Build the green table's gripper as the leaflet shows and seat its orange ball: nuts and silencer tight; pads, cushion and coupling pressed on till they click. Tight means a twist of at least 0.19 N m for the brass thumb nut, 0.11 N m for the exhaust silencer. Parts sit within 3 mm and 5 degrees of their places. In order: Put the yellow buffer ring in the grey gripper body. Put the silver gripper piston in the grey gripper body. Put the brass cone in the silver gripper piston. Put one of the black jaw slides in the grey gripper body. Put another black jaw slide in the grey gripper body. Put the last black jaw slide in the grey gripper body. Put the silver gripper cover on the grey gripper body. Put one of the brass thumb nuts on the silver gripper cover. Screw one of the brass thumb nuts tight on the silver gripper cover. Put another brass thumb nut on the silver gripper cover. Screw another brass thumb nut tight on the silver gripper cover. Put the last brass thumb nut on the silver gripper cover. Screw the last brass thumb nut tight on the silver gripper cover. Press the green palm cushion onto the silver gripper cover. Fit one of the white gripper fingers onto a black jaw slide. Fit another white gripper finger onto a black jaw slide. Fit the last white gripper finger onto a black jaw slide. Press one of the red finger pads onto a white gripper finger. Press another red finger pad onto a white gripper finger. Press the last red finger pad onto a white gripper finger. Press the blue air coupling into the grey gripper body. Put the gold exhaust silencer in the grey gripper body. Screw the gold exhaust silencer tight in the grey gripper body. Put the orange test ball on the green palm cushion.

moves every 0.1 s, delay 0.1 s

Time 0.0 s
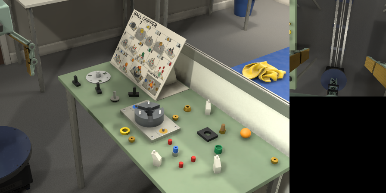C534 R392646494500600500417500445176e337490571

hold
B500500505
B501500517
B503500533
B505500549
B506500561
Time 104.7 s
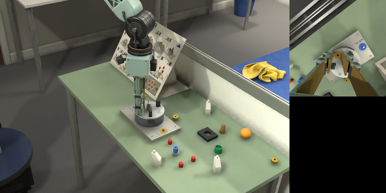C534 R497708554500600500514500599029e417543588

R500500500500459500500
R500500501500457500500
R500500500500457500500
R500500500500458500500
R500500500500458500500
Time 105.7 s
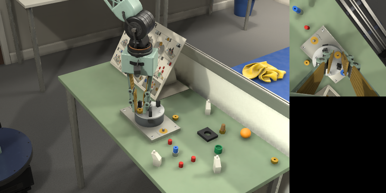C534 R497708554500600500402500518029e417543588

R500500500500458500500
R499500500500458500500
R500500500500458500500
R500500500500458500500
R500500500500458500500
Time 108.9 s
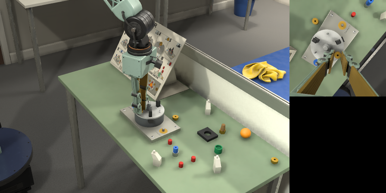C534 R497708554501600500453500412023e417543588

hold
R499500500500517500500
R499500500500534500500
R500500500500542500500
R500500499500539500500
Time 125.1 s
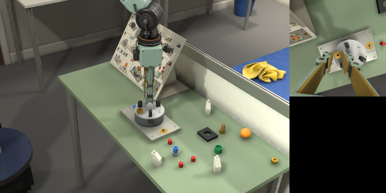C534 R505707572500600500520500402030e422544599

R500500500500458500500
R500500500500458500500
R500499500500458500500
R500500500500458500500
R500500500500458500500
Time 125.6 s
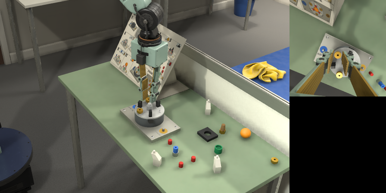C534 R505707572500600500583500444030e422544599

R500500500500458500500
R500500500500458500500
R500500500500458500500
R500500500500458500500
R500500500500458500500
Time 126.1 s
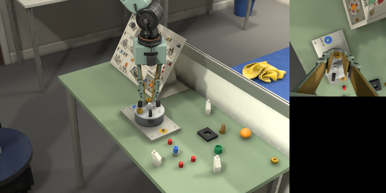C534 R505707572500600500598500519030e422544599

R500500500500458500500
R500500500500458500500
R500500500500461500500
R500500500500475500500
hold
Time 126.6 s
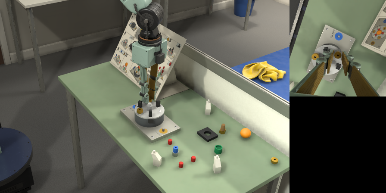C534 R505707572500600500558500581030e422544599

hold
R500500500500500500483
hold
hold
hold
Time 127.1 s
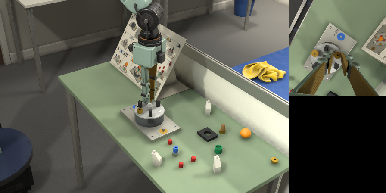C534 R505707572500600500551500586025e422544599

hold
hold
R499500500500518500500
R499500500500535500500
R499500500500542500500
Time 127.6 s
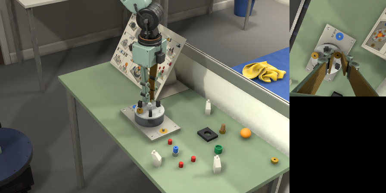C534 R505707572500600500565500576024e422544599

R499500500500542500500
R499500500500543500500
R499500500500543500500
R499500500500543500500
R499500500500542500500
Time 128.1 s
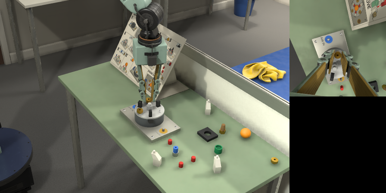C534 R505707572500600500600500509024e422544599

R499500500500542500500
R499500500500543500500
R499500500500543500500
R499500500500543500500
R499500500500542500500
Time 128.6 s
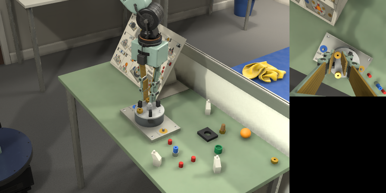C534 R505707572500600500577500436024e422544599

R499500500500542500500
R499500500500543500500
R499500500500543500500
R499500500500543500500
R499500500500542500500
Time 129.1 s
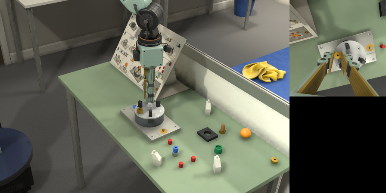C534 R505707572500600500510500401024e422544599

R499500500500542500500
R499500500500543500500
R499500500500543501500
R499500500500542501500
R499500500500542500500
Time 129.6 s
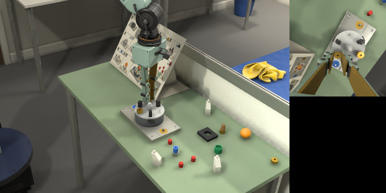C534 R505707572500600500437500422024e422544599

R499500500500542500500
R499500500500543500500
R499500500501543501500
R499500500500543500500
R499500500500542500500
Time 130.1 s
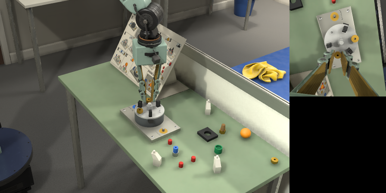C534 R505707572500600500401500488024e422544599

R499500500500542500500
R499500500501542500500
R499500500500542500500
R499500500500543501500
R500500500500543501500
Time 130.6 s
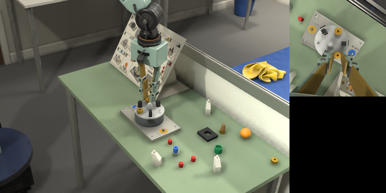C534 R505708572500600500421500561024e422544599

R499500500500542500500
R499500500500542500500
R499500500500542500500
R499500500500542500500
R499500500500533500510
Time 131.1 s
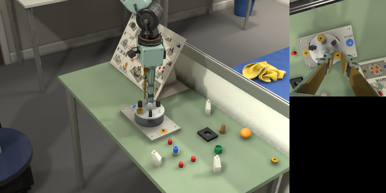C534 R505708572500600500487500599024e422544599

R499500500500516500505
R500500500500504500500
hold
hold
hold
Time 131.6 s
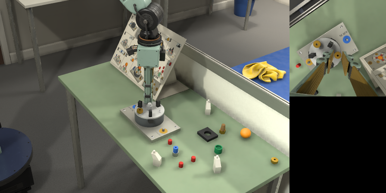C534 R505708572500600500510500600029e422544599

R500500500500490500500
R500500500500474500500
R500500500500462500500
R500500500500458500500
R500500500500458500500
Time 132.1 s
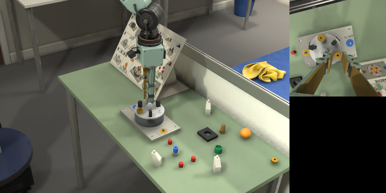C534 R505708572500600500470500595029e422544599

R500499500500458500500
R500499500500458500500
R500500500500458500500
R500501500500458500500
R500500500500458500500
